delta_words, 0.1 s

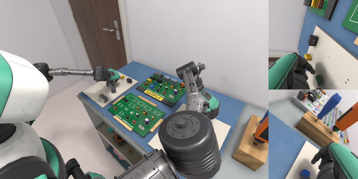R 258 491 376, 0 100 -1, 72 -1 -70, 21, tips 15 21 124, 15 71 125, 7 44 74, -10 40 66, -21 39 59. L -194 508 681, -40 82 42, -74 -1 -68, 22, tips 15 -21 124, 15 -73 125, 7 -44 74, -10 -40 66, -21 -39 60. Base. Camera 551, -6 64 76, 100 10 0

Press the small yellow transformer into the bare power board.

R right 0 open 1t500500500i500500500m500500500r500500500l501500500 L left 1 down 7 near 1 tipaway 7 ccw 1 tipleft 6 open 1t500500500i500500500m500500500r500500500l500500499 B500500500
